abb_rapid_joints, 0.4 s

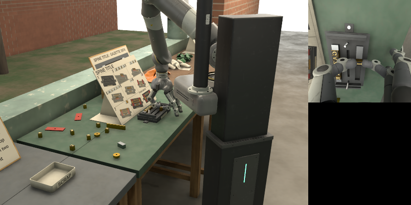R joints -53 47 -40 128 58 36 83, 444 111 835, -1 0 -100, -68 -73 1, 12, tips 0 -19 157, 30 94 177, 0 16 160, -30 95 176. Torso joints 817. Base. Camera -1040 677 1462, 88 -31 -35, -33 -94 0
MoveAbsJ [-52.7,47.3,-39.9,127.9,57.7,35.8,82.9], vmax, fine, tool0;
g_MoveTo 11.6;
Set_thumb [0.0,-19.3,157.1];
Set_index [30.3,94.3,176.5];
Set_middle [0.0,15.6,159.7];
Set_ring [-30.3,94.9,176.2];
Set_torso [816.6];
Set_base [0.0,0.0,0.0];

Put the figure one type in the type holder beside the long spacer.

MoveAbsJ [-55.0,50.3,-42.3,124.9,51.3,39.8,88.3], vmax, fine, tool0;
g_MoveTo 0.0;
Set_thumb [0.0,-13.6,154.3];
Set_index [30.3,94.2,176.6];
Set_middle [0.0,6.7,155.1];
Set_base [0.1,0.0,0.0];
